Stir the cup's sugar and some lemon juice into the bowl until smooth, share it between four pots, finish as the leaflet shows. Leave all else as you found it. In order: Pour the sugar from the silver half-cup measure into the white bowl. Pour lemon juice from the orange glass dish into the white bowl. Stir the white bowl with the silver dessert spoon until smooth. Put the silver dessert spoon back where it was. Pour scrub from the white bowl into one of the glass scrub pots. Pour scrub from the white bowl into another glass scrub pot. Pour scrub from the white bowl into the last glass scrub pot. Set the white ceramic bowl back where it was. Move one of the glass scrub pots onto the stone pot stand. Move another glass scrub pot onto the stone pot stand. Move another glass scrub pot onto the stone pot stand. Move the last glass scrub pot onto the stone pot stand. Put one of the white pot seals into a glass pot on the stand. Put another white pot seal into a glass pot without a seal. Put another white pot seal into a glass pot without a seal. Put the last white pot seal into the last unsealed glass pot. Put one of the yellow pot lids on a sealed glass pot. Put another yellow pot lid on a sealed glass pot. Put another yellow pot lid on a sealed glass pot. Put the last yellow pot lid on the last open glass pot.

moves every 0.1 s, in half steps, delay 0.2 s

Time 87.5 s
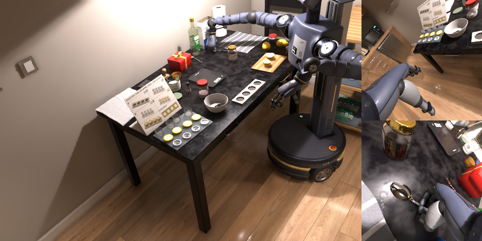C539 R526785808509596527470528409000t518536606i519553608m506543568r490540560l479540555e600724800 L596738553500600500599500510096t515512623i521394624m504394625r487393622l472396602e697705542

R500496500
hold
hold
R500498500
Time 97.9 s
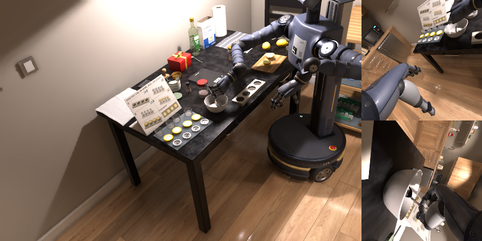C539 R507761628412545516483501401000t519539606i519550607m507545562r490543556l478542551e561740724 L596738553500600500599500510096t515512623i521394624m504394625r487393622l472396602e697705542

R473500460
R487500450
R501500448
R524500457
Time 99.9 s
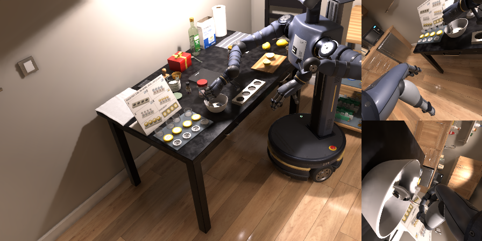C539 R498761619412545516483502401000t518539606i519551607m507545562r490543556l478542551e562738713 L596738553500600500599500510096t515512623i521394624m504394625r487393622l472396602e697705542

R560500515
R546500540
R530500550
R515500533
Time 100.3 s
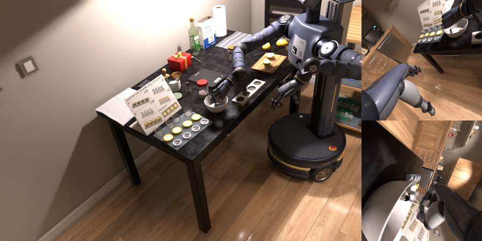C539 R509761615412544516483502401000t518539606i519551607m507545562r490543556l478542551e563740711 L596738553500600500599500510096t515512623i521394624m504394625r487393622l472396602e697705542

hold
L501500498
hold
hold
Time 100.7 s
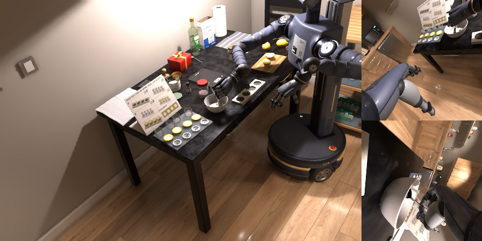C539 R513761622412544516483501401000t519539606i519551607m507545562r490543556l478542551e562741718 L595738553500600500599500510096t515512623i521394624m504394625r487393622l472396602e698704542

L499500502
hold
hold
hold
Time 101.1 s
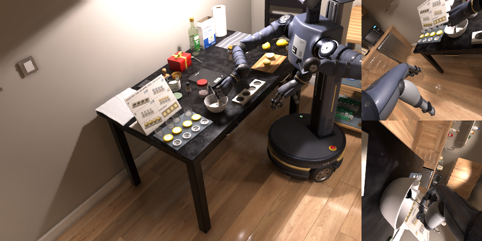C539 R513761622412544516483501401000t519539606i519551607m507545562r490543556l478542551e562741718 L596738553500600500599500510096t515512623i521394624m504394625r487393622l472396602e697705542

R491500529
R479500555
R458500552e492490550 L501498502
R446500531
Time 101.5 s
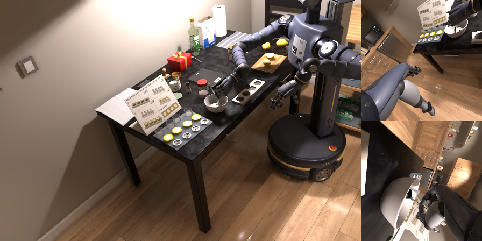C539 R512761624412544516483502401000t519539606i519551607m507545562r490543556l478542551e562741720 L596738553500600500599500510096t515512623i521394624m504394625r487393622l472396602e697705542

R450500497
R461498471
R480500462i502490494
R495500466
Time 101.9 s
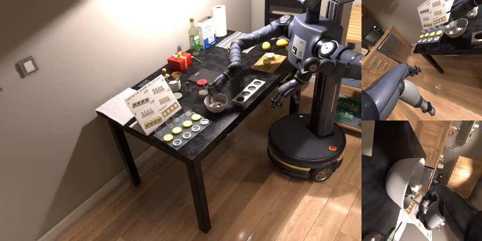C539 R503761630412545516483502401000t519539606i519550607m507545562r490543556l478542551e561739725 L596738553500600500599500510096t515512623i521394624m504394625r487393622l472396602e697705542

R507500471
R514500474
R520502482
R528500495
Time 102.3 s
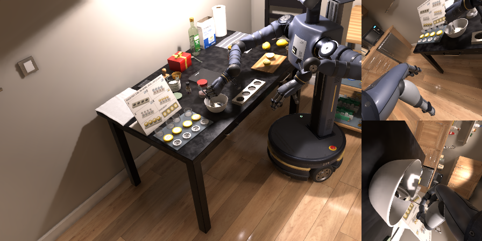C539 R501761622412545516483502401000t518539606i519551607m507545562r490543556l478542551e562739716 L596738553500600500599500510096t515512623i521394624m504394625r487393622l472396602e697705542

R526500512
R519502524
R504502532
R490500532e496494530
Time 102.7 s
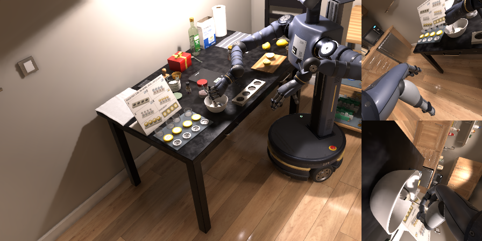C539 R506761622412544516483502401000t518539606i519551607m507545562r490543556l478542551e562740718 L596738553500600500599500510096t515512623i521394624m504394625r487393622l472396602e697705542

R476500521e495488520
R469500508
R467500492
R472498479
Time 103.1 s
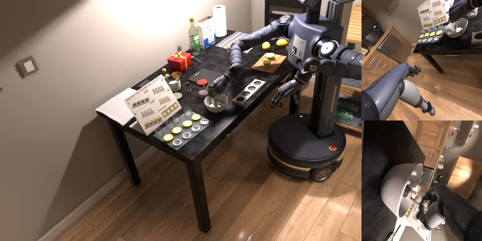C539 R504761627412544516483502401000t519539606i519551607m507545562r490543556l478542551e561739723 L596738553500600500599500510096t515512623i521394624m504394625r487393622l472396602e697705542

R479498468
R486498462
R498500459
R510498460
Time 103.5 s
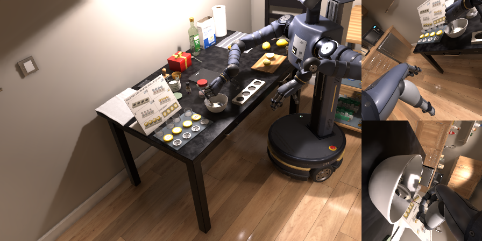C539 R498761624412545516483502401000t519539606i519551607m507545562r490543556l478542551e561738718 L596738553500600500599500510096t515512623i521394624m504394625r487393622l472396602e697705542

R527498470
R540500485
R546502509
R545500528
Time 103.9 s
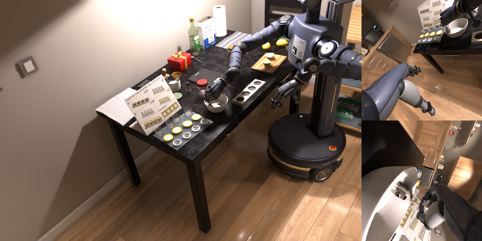C539 R500761616412544516483502401000t518539606i519551607m507545562r490543556l478542551e563738710 L596738553500600500599500510096t515512623i521394624m504394625r487393622l472396602e697705542

R532498541
R517500549e492500550
R493500553
R473500548
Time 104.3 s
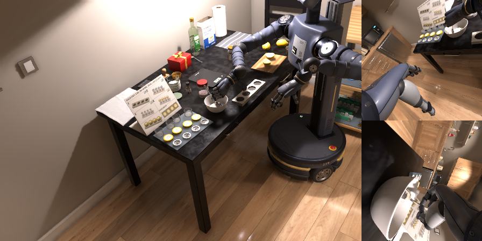C539 R509761620412544516483501401000t519539606i519551607m507545562r490543556l478542551e562740716 L596738553500600500599500510096t515512623i521394624m504394625r487393622l472396602e697705542

R455500526
R448500499
R456500468
R474500447
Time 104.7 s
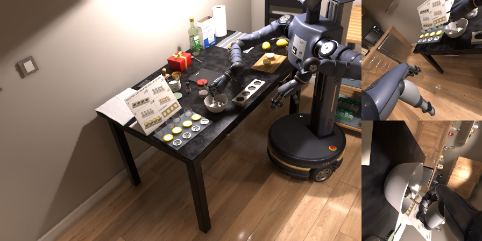C539 R504761629412544516483502401000t519539606i519551607m507545562r490543556l478542551e561739724 L596738553500600500599500510096t515512623i521394624m504394625r487393622l472396602e697705542

R493498436
R514500436
R542498454e509498463
R561500480
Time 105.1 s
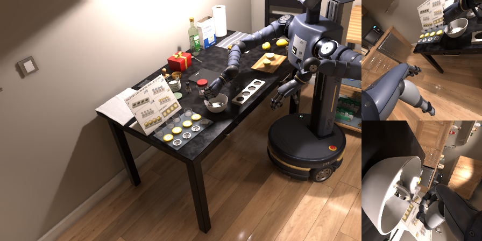C539 R497761620412545516483502401000t518539606i519551607m507545562r490543556l478542551e562738713 L596738553500600500599500510096t515512623i521394624m504394625r487393622l472396602e697705542

R563498510
R553500538
R533500553
R514502562
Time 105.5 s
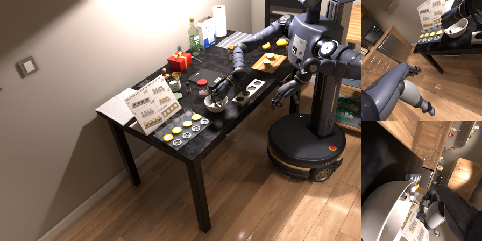C539 R510761616412544516483502401000t518539606i519551608m507545562r490543556l478542551e563740713 L596738553500600500599500510096t515512623i521394624m504394625r487393622l472396602e697705542

R488502563
R463500555e493490552
R443500527e493484522
R435500496
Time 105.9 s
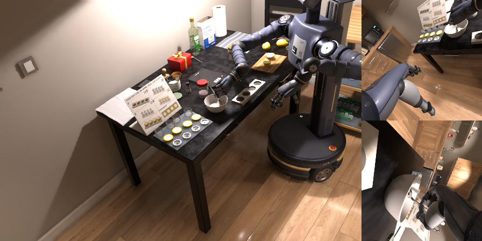C539 R511761628412544516483501401000t519539606i519551608m507545562r490543556l478542551e561740725 L596738553500600500599500510096t515512623i521394624m504394625r487393622l472396602e697705542

R446498469
R466498449
R485500436
R501500434
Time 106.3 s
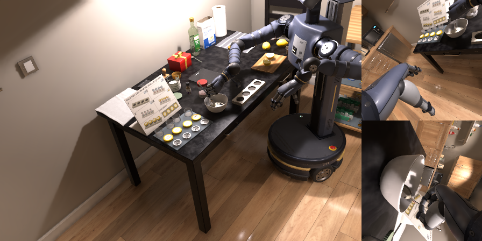C539 R500761628412545516483502401000t519539606i519551608m507545562r490543556l478542551e561738722 L596738553500600500599500510096t515512623i521394624m504394625r487393622l472396602e697705542

R531498446
R557498466
R564500500e501508510
R557500528e493504537
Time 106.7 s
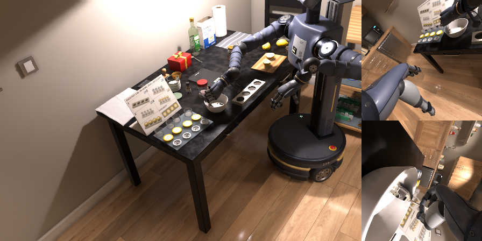C539 R500761615412545516483502401000t518539606i519551608m507545562r490543556l478542551e563738709 L595738553500600500599500510096t515512623i521394624m504394625r487393622l472396602e697705542

R540500549e491506552
R524502560
R498500565
R478500559
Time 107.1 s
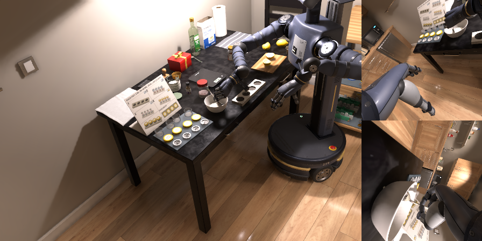C539 R512761619412544515483501401000t518539606i519551608m507545562r490543556l478542551e562739715 L596738553500600500599500510096t515512623i521394624m504394625r487393622l472396602e697705542

R479500539
hold
hold
hold
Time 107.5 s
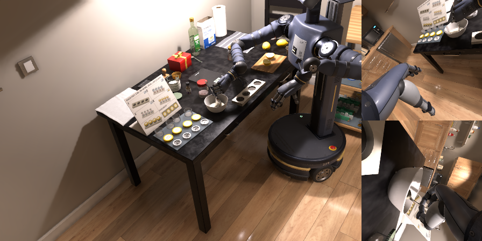C539 R510761630412544516483501401000t519539606i519551608m507545562r490543556l478542551e561740726 L595738553500600500599500510096t515512623i521394624m504394625r487393622l472396602e697705542

hold
hold
hold
hold
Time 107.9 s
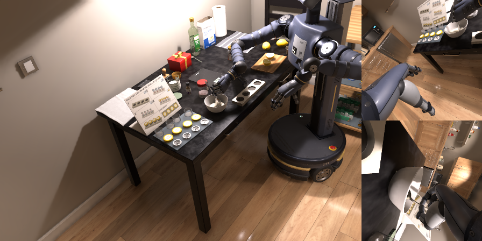C539 R510761630412544516483502401000t519539606i519551608m507545562r490543556l478542551e561740726 L596738553500600500599500510096t515512623i521394624m504394625r487393622l472396602e697705542

hold
R474500503
R449500501
R450500484
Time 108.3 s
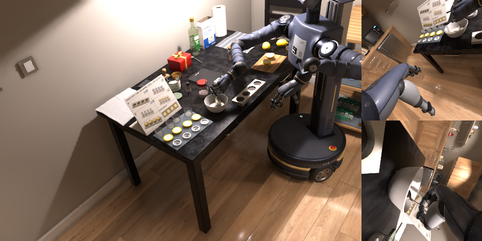C539 R509761630412544516483502401000t519539606i519551608m507545562r490543556l478542551e561740726 L596738553500600500599500510096t515512623i521394624m504394625r487393622l472396602e697705542

R469498463
R493498456
R509500464
R521500478
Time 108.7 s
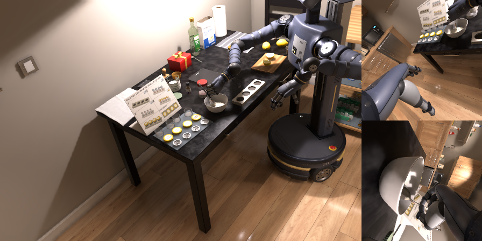C539 R501761627412545516483502401000t518539606i519551608m507545562r490543556l478542551e561739721 L595738553500600500599500510096t515512623i521394624m504394625r487393622l472396602e697705542

R527500491
R531500500
R529500509e498498515
R522500521
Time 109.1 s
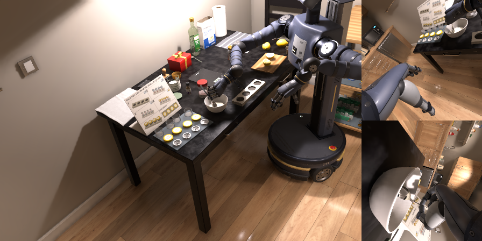C539 R504761621412545516483502401000t518539606i519551608m507545562r490543556l478542551e562739716 L596738553500600500599500510096t515512623i521394624m504394625r487393622l472396602e697705542

R513500532t501513491i502489493
R498500538
R481500536
R467500523
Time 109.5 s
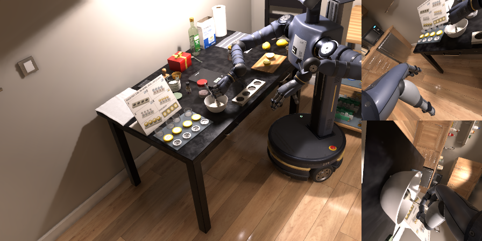C539 R509761626412544516483502401000t518539606i520551608m507545562r490543556l478542551e561740723 L596738553500600500599500510096t515512623i521394624m504394625r487393622l472396602e697705542

R458500507
R462498487
R472498472
R482498463
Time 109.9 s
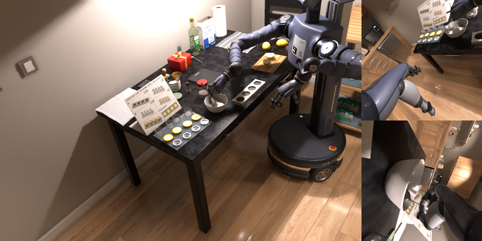C539 R501761630412544516483502401000t518539606i520551608m507545562r490543556l478542551e561739724 L596738553500600500599500510096t515512623i521394624m504394625r487393622l472396602e697705542

R490498461
R503498464
R515500469
R524500479
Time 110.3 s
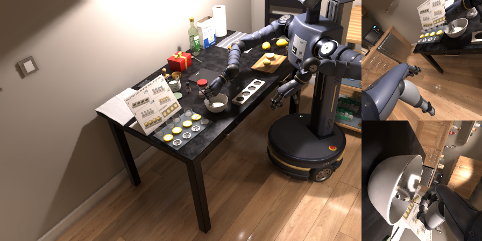C539 R498761623412545516483502401000t518539606i520551608m507545562r490543556l478542551e561738717 L596738553500600500599500510096t515512623i521394624m504394625r487393622l472396602e697705542

R531500492
R529500509
R523500523e495498528
R517500533
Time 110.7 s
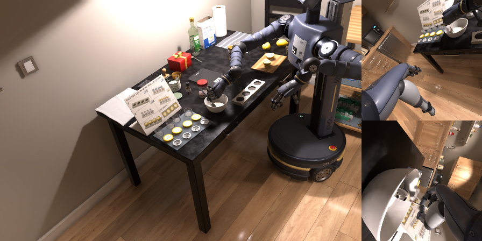C539 R504761619412544516483502401000t518539606i520551608m507545562r490543556l478542551e562739714 L596738553500600500599500510096t515512623i521394624m504394625r487393622l472396602e697705542

R508500537
R491500536
R474500528
R465500507
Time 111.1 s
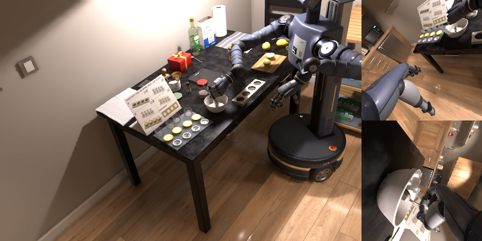C539 R506761625412544516483501401000t518539605i520551608m507545562r490543556l478542551e561739720 L596738553500600500599500510096t515512623i521394624m504394625r487393622l472396602e697705542

R463498485
R472498464
R483498453
R504498443
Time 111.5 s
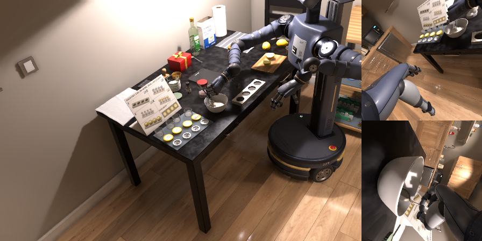C539 R500761627412545516483502401000t518539606i520551608m507545562r490543556l478542551e561738721 L595738553500600500599500510096t515512623i521394624m504394625r487393622l472396602e697705542

R524498442
R548500463
R564500493e501506504
R560500523
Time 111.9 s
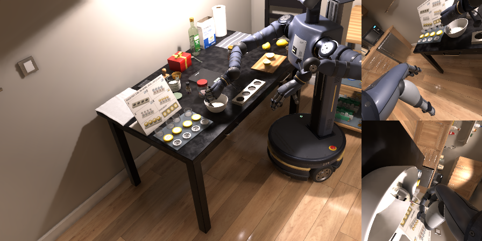C539 R500761615412544516483502401000t518539605i520551608m507545562r490543556l478542551e563738709 L595738553500600500599500510096t515512623i521394624m504394625r487393622l472396602e697705542

R545498546
R524502560
R502502564
R477500560
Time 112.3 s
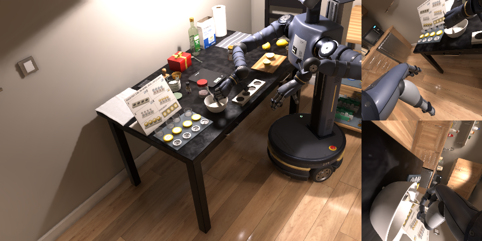C539 R512761618412544515483501401000t518539605i520551608m507545562r490543556l478542551e562740714 L596738553500600500599500510096t515512623i521394624m504394625r487393622l472396602e697705542

R455498549
R441500518
R438500483e496482476
R453500456
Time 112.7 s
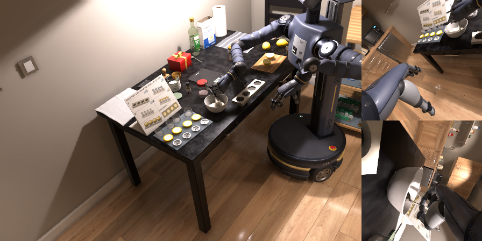C539 R508761630412544516483501401000t518539605i520551608m507545562r490543556l478542551e561740726 L596738553500600500599500510096t515512623i521394624m504394625r487393622l472396602e697705542

R473498443
R493498436
R512498437
R542500454
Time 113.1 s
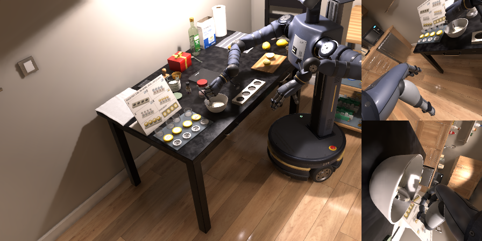C539 R498762623412545516483502401000t518539605i520551608m507545562r490543556l478542551e561737717 L596738553500600500599500510096t515512623i521394624m504394625r487393622l472396602e697705542

R563500479
R565500512
R551498538e492506541
R533500553
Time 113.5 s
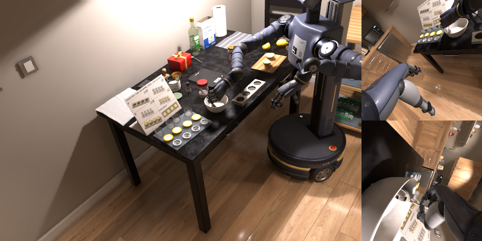C539 R507761614412544516483502401000t518539605i520551608m507545562r490543556l478542551e563739710 L596738553500600500599500510096t515512623i521394624m504394625r487393622l472396602e697705542

R514500562
R488502563
R463500555
R443500527
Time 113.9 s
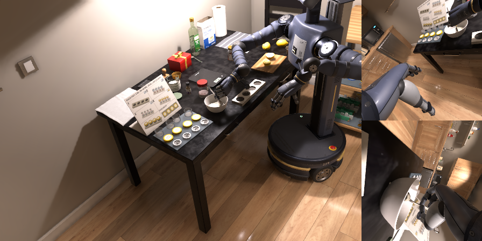C539 R513761625412544515483501401000t518539605i520551608m507545562r490543556l478542551e561740723 L596738553500600500599500510096t515512623i521394624m504394625r487393622l472396602e697705542

R438498500
R459498492
Rt503513492i502488492
R500500500
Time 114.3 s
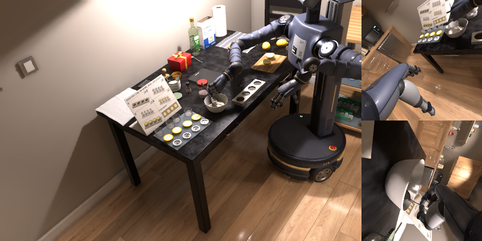C539 R501761630412544516483502401000t518539605i520551608m507545562r490543556l478542551e561739724 L595738553500600500599500510096t515512623i521394624m504394625r487393622l472396602e697705542

hold
hold
hold
hold
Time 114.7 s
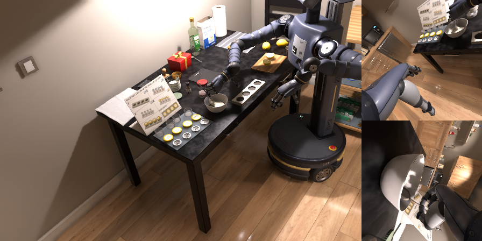C539 R501761630412545516483502401000t518539606i519551608m507545562r490543556l478542551e561739724 L596738553500600500599500510096t515512623i521394624m504394625r487393622l472396602e697705542

hold
hold
R494500477
R492500453
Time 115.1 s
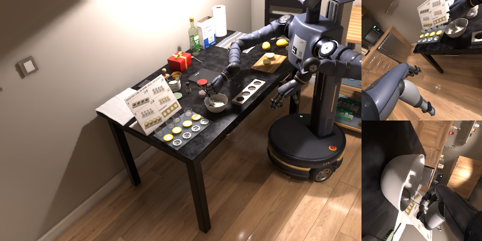C539 R501761630412544516483502401000t518539606i519551608m507545562r490543556l478542551e561739724 L596738553500600500599500510096t515512623i521394624m504394625r487393622l472396602e697705542

R502498444e504490445
R516498450
R534498472
R548500495
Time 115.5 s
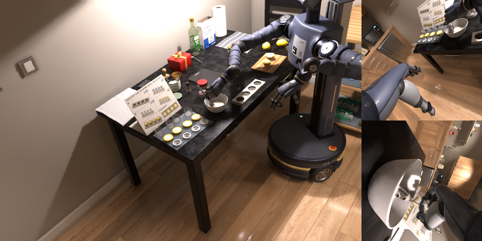C539 R500762622412545516483502401000t518539606i519551608m507545562r490543556l478542551e562738716 L595738553500600500599500510096t515512623i521394624m504394625r487393622l472396602e697705542

R546500517
R535500532
R523500539
R511500541
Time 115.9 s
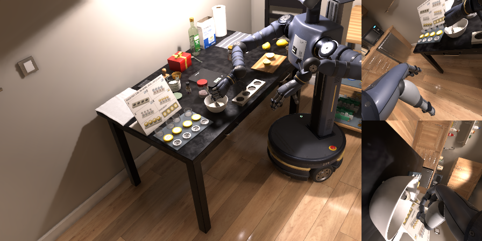C539 R508761619412544516483502401000t518539606i519551608m507545562r490543556l478542551e562739715 L596738553500600500599500510096t515512623i521394624m504394625r487393622l472396602e697705542

R494498541
R477498537e495490536
R463500526
R457500511
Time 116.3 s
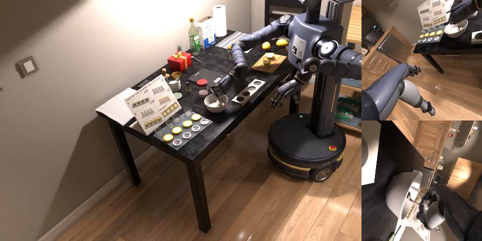C539 R511761628412544516483502401000t518539606i519551608m507545562r490543556l478542551e562741724 L596738553500600500599500510096t515512623i521394624m504394625r487393622l472396602e697705542

R460500488
R469498469
R483500461
R497500464
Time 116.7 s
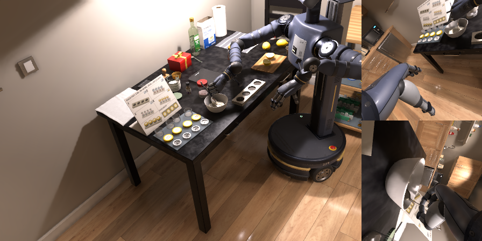C539 R502761629412544516483502401000t518539606i519551608m507545562r490543556l478542551e561738723 L595738553500600500599500510096t515512623i521394624m504394625r487393622l472396602e698704542

R508498469
R517498477
R524498489
R528500503
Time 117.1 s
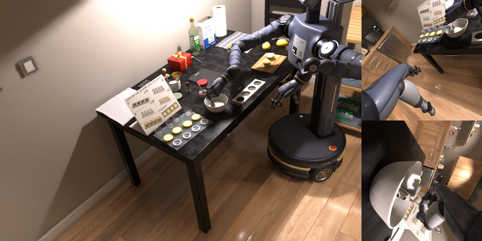C539 R501761622412545516483502401000t518539606i519551608m507545562r490543556l478542551e562738716 L596738553500600500599500510096t515512623i521394624m504394625r487393622l472396602e697704542

R522500519
R513500527
R498500532e494494533
R483500531
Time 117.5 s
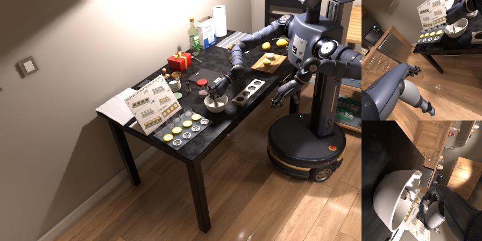C539 R506761623412544516483502401000t518539606i519551608m507545562r490543556l478542551e562739718 L596738553500600500599500510096t515512623i521394624m504394625r487393622l472396602e697704542

R475500521
R470500506
R470498489
R472498472
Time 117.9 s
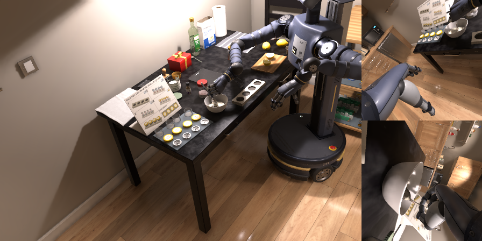C539 R504761628412544516483502401000t518539606i519551608m507545562r490543556l478542551e561739724 L596738553500600500599500510096t515512623i521394624m504394625r487393622l472396602e697705542

R481498458
R491500449
R512500445
R536498447
